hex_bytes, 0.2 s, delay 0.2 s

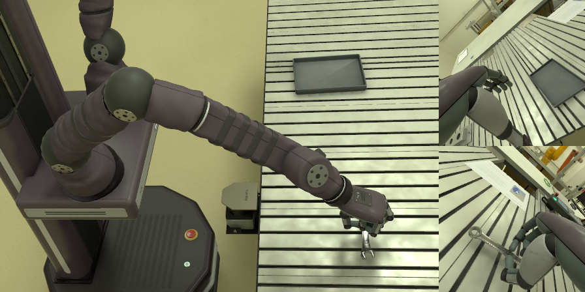R 208 1028 715, 8 100 0, 99 -8 -9, 0, tips 17 29 122, 17 53 123, 7 36 68, -9 35 60, -23 34 54. L 80 819 1415, 0 100 0, -100 0 8, 114, tips 15 24 137, 21 -109 141, 4 -109 140, -13 -110 136, -28 -111 118. Camera 1056, -8 71 70, 99 11 0

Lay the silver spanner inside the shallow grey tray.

9707EE7A380480F74EFFF800800800800800800800800800800800800800800800800800800800800800000800800800800800800800800800800800800800800800
